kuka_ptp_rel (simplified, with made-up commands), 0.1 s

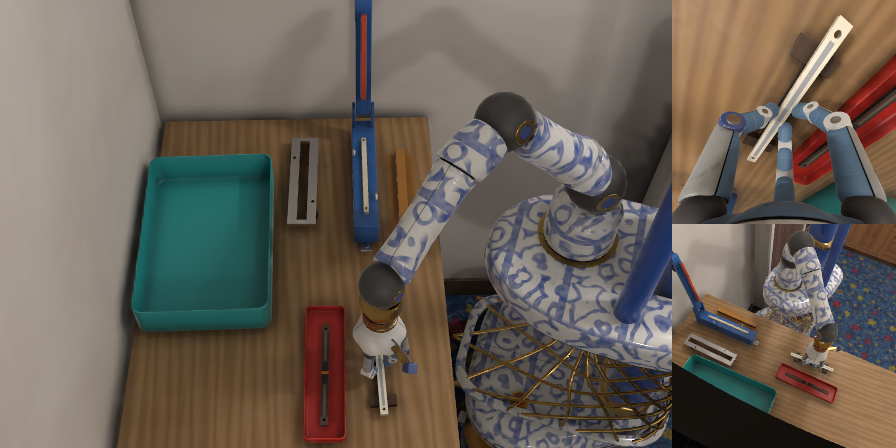R joints -35 37 27 91 -19 56 46, 355 410 27, 0 1 -100, 93 37 0, 18, tips 0 -15 148, 15 10 148, -15 10 148. Torso joints 398. Camera 159 1132 1448, 21 -56 -80, -94 -33 -2

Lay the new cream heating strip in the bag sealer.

PTP_REL {A1 1.15, A2 -1.47, A3 0.33, A4 0.72, A5 0.62, A6 0.64, A7 -1.01}
GRIP(3.5)
